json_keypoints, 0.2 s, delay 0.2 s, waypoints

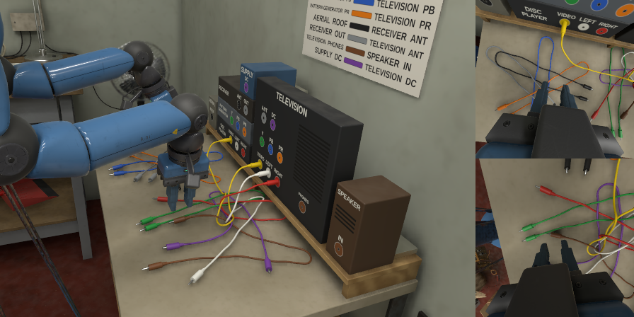R 422 -8 850, -2 22 -98, 100 10 0, 27. L 489 277 904, 42 0 -91, -1 -100 0, 27. Base. Camera 236 -730 1308, 36 83 -43, 92 -38 5
{"right": {"points": [424.7, -34.0, 966.6, 399.0, -9.8, 849.6, 445.4, -5.2, 849.6]}, "left": {"points": [438.2, 276.9, 1012.4, 488.9, 253.0, 903.6, 489.2, 300.3, 903.6]}, "base": [0.0, 0.0, 0.000]}

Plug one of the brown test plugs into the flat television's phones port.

{"right": {"points": [441.2, -21.0, 967.0, 406.7, -15.0, 849.9, 443.3, 13.8, 849.8]}, "left": {"points": [438.3, 276.9, 1012.3, 489.0, 253.0, 903.6, 489.2, 300.3, 903.6]}, "base": [0.4, 0.0, 0.000]}
